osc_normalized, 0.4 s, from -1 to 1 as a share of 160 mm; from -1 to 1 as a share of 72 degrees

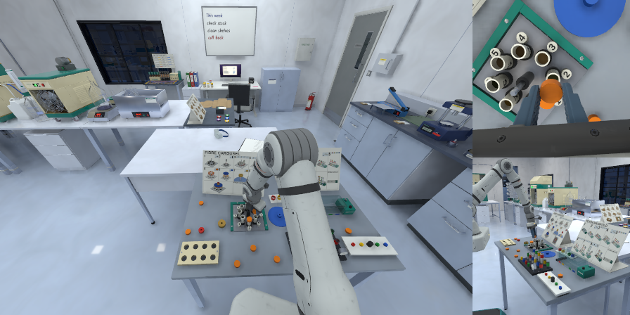R 520 219 121, 16 -9 -98, -47 -88 1, 28. Base. Camera 7 174 857, 77 22 -60, 28 -96 0

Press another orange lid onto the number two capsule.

[-0.003, -0.014, -0.118, 0.002, -0.006, 0.003, 0.72, 0.000, 0.000, 0.000]
